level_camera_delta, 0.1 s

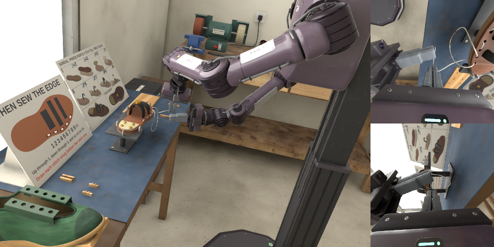R 26 556 1165, -97 3 -22, 1 100 9, 1. L 20 544 1211, -8 93 35, -99 -11 8, 1. Base. Camera 646, 6 44 89, 99 -14 0

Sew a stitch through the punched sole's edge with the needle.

R499500501500501500511 L501500500500500500499 B500500500
